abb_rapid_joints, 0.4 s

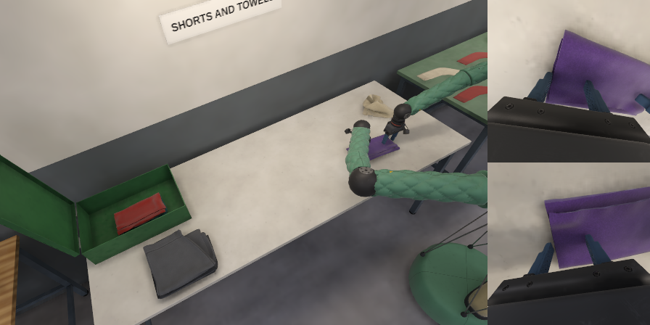R joints 93 16 -112 96 -88 61 -103, 742 117 30, 1 13 -99, -2 99 13, 62. L joints 89 57 -106 104 -90 68 46, 753 330 29, -1 -13 -99, 2 -99 13, 62. Torso joints 677. Base. Camera -43 1312 1317, 63 -21 -75, -44 -89 -11
T_ROB_R: MoveAbsJ [93.3,16.4,-111.8,95.6,-88.3,61.1,-103.1], vmax, fine, tool0;
T_ROB_R: g_MoveTo 61.7;
T_ROB_L: MoveAbsJ [88.5,57.3,-105.8,103.7,-89.6,68.4,46.3], vmax, fine, tool0;
T_ROB_L: g_MoveTo 61.6;
Set_torso [677.3];
Set_base [0.0,0.0,0.0];

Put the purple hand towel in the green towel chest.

T_ROB_R: MoveAbsJ [92.5,16.2,-112.2,95.2,-89.1,60.6,-102.9], vmax, fine, tool0;
T_ROB_R: g_MoveTo 54.7;
T_ROB_L: MoveAbsJ [87.5,57.1,-106.0,103.2,-90.2,67.6,46.1], vmax, fine, tool0;
T_ROB_L: g_MoveTo 51.6;
